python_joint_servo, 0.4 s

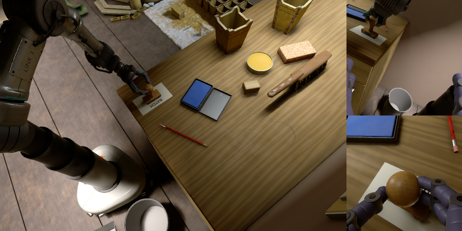R joints 116 -13 7 101 104 51 73, 347 -229 65, 16 -72 -67, -98 -20 -3, 23, tips 0 -18 96, 8 16 97, -8 16 97. L joints 113 40 21 96 33 -67 -34, 301 105 155, -19 -96 -19, -94 12 33, 83, tips 0 50 96, 8 -49 97, -8 -49 97. Torso joints 396. Camera 105 -571 628, 32 33 -89, 57 -82 -10
right.servo_j([2.028, -0.223, 0.124, 1.757, 1.822, 0.885, 1.273])
right.gripper.move(0.023)
right.move_thumb(0.000, -0.018, 0.096)
right.move_index(0.008, 0.016, 0.097)
right.move_middle(-0.008, 0.016, 0.097)
left.servo_j([1.965, 0.695, 0.369, 1.678, 0.580, -1.172, -0.587])
left.gripper.move(0.083)
left.move_thumb(0.000, 0.050, 0.096)
left.move_index(0.008, -0.049, 0.097)
left.move_middle(-0.008, -0.049, 0.097)
torso.move(0.396)

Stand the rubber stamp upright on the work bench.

right.servo_j([2.027, -0.223, 0.122, 1.758, 1.820, 0.883, 1.275])
right.gripper.move(0.015)
right.move_thumb(0.000, -0.016, 0.095)
right.move_index(0.008, 0.014, 0.096)
right.move_middle(-0.008, 0.014, 0.096)
left.servo_j([1.966, 0.695, 0.369, 1.679, 0.580, -1.172, -0.586])
